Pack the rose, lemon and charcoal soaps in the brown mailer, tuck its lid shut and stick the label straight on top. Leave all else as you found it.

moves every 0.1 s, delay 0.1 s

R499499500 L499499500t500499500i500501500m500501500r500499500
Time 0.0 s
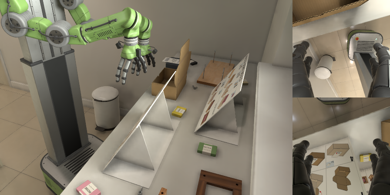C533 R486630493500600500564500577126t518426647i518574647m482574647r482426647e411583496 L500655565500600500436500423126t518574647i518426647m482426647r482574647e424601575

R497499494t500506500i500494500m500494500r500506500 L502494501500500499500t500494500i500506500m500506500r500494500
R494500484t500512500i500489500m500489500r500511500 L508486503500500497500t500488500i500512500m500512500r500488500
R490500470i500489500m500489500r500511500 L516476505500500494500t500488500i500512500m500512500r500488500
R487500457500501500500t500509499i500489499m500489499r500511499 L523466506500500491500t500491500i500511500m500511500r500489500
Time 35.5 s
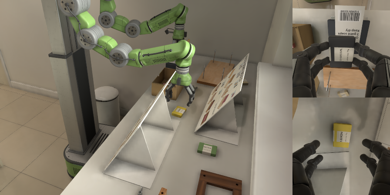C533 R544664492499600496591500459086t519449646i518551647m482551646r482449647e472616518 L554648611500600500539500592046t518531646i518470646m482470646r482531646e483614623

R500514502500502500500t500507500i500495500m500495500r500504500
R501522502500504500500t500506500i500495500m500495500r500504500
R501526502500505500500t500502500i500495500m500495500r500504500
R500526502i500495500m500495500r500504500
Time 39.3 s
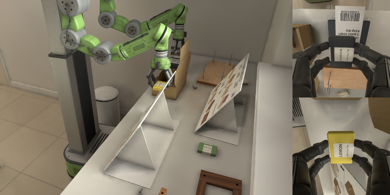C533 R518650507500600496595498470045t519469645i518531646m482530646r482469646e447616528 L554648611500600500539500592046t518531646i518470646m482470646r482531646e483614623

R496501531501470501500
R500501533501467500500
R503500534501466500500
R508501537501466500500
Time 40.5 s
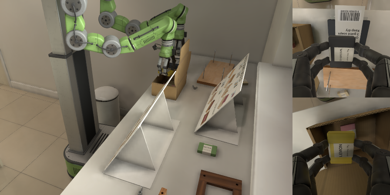C533 R534653554502600498548501588045t519469645i518531646m482530646r482469646e460612542 L555648611500600500539500592046t518531646i518470646m482470646r482531646e483614623

R504499508
R500499501500499499500
hold
hold
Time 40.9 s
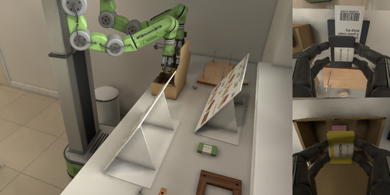C533 R536653558504600498539500592045t519469645i518531646m482530646r482469646e461612543 L554648611500600500539500592046t518531646i518470646m482470646r482531646e483614623

R500506498
R500514497
R501523496
R501530496
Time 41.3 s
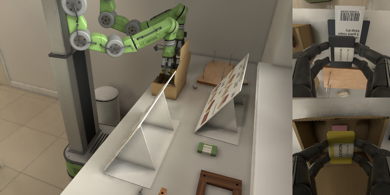C533 R536657557504600498540500592045t519469645i518531646m482530646r482469646e461615543 L554648611500600500539500592046t518531646i518470646m482470646r482531646e483614623

R500533497
R499531498
R499526499
R498521500
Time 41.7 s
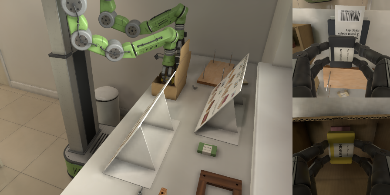C533 R537670556503600498540500592045t519469645i518531646m482530646r482469646e460621542 L554648611500600500539500592046t518531646i518470646m482470646r482531646e483614623

R498514500
R499508500
R499503499
hold
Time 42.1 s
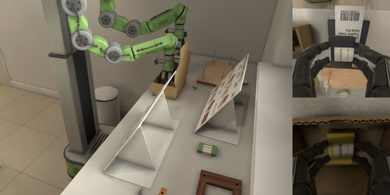C533 R537676556504600498540500592045t519469645i518531646m482530646r482469646e459622542 L554648611500600500539500592046t518531646i518470646m482470646r482531646e483614623

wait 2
R499499500t500514497i500478494m500478494r500522494
Rt500499500i500499500m500499500r500501500
Ri500501500m500501500r500499500
Rt500499500i500501500m500501500r500499500
Rt500499500i500502500m500501500r500499500
Rt500498500i500502500m500502500r500498500
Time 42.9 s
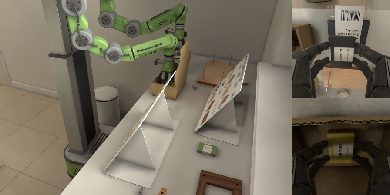C533 R537676556504600498540500592051t519466646i518534646m482533646r482466646e459623542 L554648611500600500539500592046t518531646i518470646m482470646r482531646e483614623

Rt500491500i500509500m500510500r500492500
Rt500486500i500514500m500516500r500486500
Rt500482500i500518500m500519500r500483500
Rt500483500i500517500m500518500r500483500
Ri500512500
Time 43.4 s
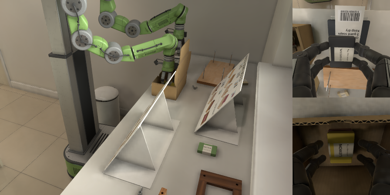C533 R537676556504600498540500592082t519451646i518548646m482549646r482452647e459623542 L554648611500600500539500592046t518531646i518470646m482470646r482531646e483614623

Rm500506500
Rt500499501
hold
hold
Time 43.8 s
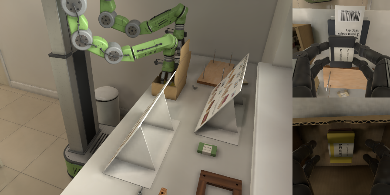C533 R537676556504600498540500592098t519443647i518557646m482557646r482443647e459623542 L554648611500600500539500592046t518531646i518470646m482470646r482531646e483614623

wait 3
R499497499
R499495499
R499491500
R499486500
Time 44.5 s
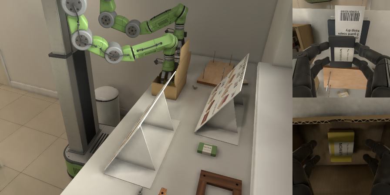C533 R537674556504600499540500592098t519443647i518557646m482557646r482443647e459622542 L554648611500600500539500592046t518531646i518470646m482470646r482531646e483614623

R498478499500499500500
R497471499
R495466497500497500500 L497498495
R492465495500495499500 L495496486501500501500
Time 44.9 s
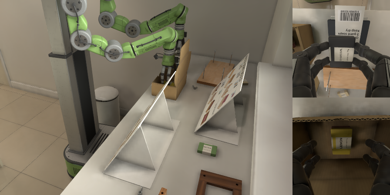C533 R536663556504600499538499593098t519443647i518557646m482557646r482443647e459618542 L554648611500600500539500592046t518531646i518470646m482470646r482531646e483614623

R487467490499492498500 L489496475501500503500
R482470486498488498500 L483497464501500503500
R479475481498484497500 L478499458501500502500
R479480477498482497500 L476501457
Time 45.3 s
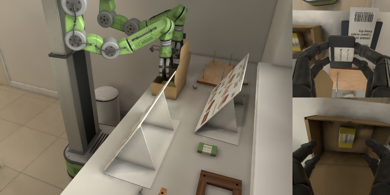C533 R530651551509600498522500597098t519443647i518557646m482557646r482443647e453615540 L548647598497600502539500592046t518531646i518470646m482470646r482531646e481610619

R479486472497480498500 L477504457500500501500
R480492467496479498500 L479506457
R481499462495478498500 L482508457500500500500
R482504459494477499500e475498490 L485507457499500499500
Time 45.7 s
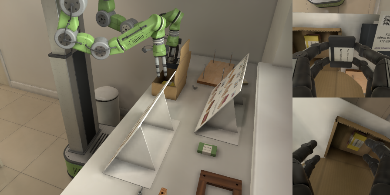C533 R522647537514599497493504600098t519443647i518557646m482557646r482443647e442614536 L540650580496600503539499592046t518531646i518470646m482470646r482531646e477610613

R480509456494476500500 L488506457499500498500
R479512455494475500500 L490506457498500497500
R480513460495478500500 L494505462
R483511469496483500500 L497502470498500498500
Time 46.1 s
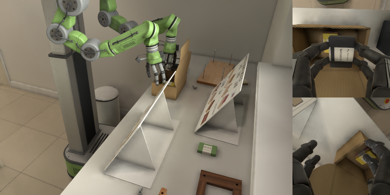C533 R514652519516599495460511591098t519443647i518557646m482557646r482443647e432615533 L536653562499600501539499592046t518531646i518470646m482470646r482531646e478612606

R489507481497490500500 L499501481
R495503492498496501500 L499500492
hold
R499499502
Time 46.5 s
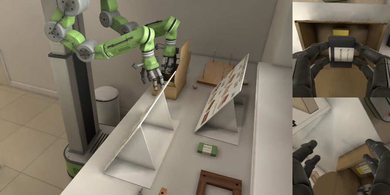C533 R511654514516599494451513586098t519443647i518557646m482557646r482443647e430615532 L536653557500600501539499592046t518531646i518470646m482470646r482531646e478612604

R499500502500500500500
hold
hold
hold
hold
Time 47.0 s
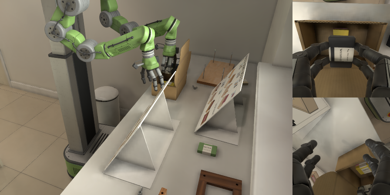C533 R511654514516599494451513586098t519443647i518557646m482557646r482443647e429615532 L536653557500600500539500592046t518531646i518470646m482470646r482531646e478612604

R499499502 L500500502
hold
hold
hold
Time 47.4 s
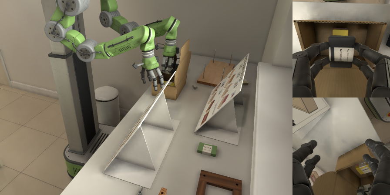C533 R511654515516599494451513586098t519443647i518557646m482557646r482443647e429615532 L536654557500600500539500592046t518531646i518470646m482470646r482531646e478612604

L501507501
L503516502
L504526502
L504532502
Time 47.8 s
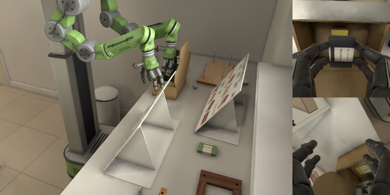C533 R511654515516599494451513586098t519443647i518557646m482557646r482443647e429615532 L537660558500600500539500592046t518531646i518470646m482470646r482531646e479615604

L502532503
L500526502
L499517501
L499511500
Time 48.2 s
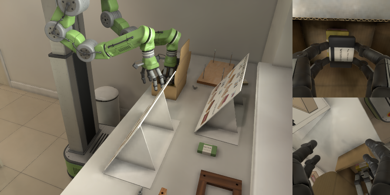C533 R511654515516599494451513586098t519443647i518557646m482557646r482443647e429615532 L538671558500600500539500592046t518531646i518470646m482470646r482531646e478620605

hold
hold
hold
R500499501499498500500 L499500501t500487497i500521494m500522494r500478494
R500499501499495499500 Lt500501500i500501500m500501500r500499500
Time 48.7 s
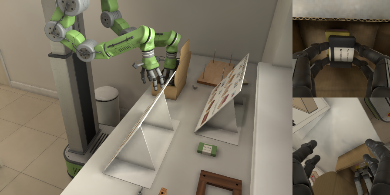C533 R511654515516599494451513586098t519443647i518557646m482557646r482443647e429615532 L538672558500600500539500592046t518531646i518470646m482470646r482531646e478620605

R501498502497489499500 Li500499500m500499500r500501500
R502498503495483499500 L499499501t500501500i500499500m500499500r500501500
R503497504494479499500 L499498501t500501500i500499500m500499500r500501500
R503496505494477500500 L499495501t500502500i500498500m500498500r500502500
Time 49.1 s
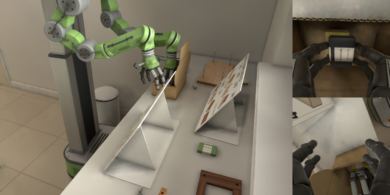C533 R512653515518598492436517575098t519443647i518557646m482557646r482443647e429615533 L538672558500600500539500592050t518534646i518468646m482467646r482533646e478620605

R503495505493476500500 L499488501t500509500i500490500m500490500r500509500
R502496505492476499500 L499480501t500514500i500485500m500485500r500514500
R502497505492476499500 L498472505499500498500t500518500i500481500m500482500r500518500
R503496505492476500500 L496467510497500496500t500516500i500482500m500483500r500517500
